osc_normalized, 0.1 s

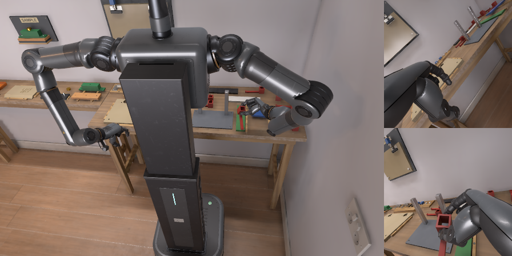R 262 -291 952, 13 84 -52, 99 -6 15, 14, tips 17 24 124, 25 64 125, 6 45 63, -14 43 56. L 102 303 883, 30 -7 -95, -86 41 -30, 32, tips 17 -13 123, 26 -79 125, 6 -44 75, -13 -40 67. Base. Camera -735 -211 1772, 72 13 -68, 11 -99 -7

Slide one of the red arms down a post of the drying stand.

[0.138, 0.028, 0.061, -0.100, 0.085, -0.026, 1.00, 0.000, 0.000, 0.000, 0.000, 0.000, 0.000, 0.000, 0.000, 0.000, 0.000, 0.000, 0.000, 0.000, 0.000, 0.000, 0.000, 0.000, 0.000, 0.34, 0.000, 0.000, 0.000, 0.000, 0.000, 0.000, 0.000, 0.000, 0.000, 0.000, 0.000, 0.000, 0.000, 0.000, 0.000]
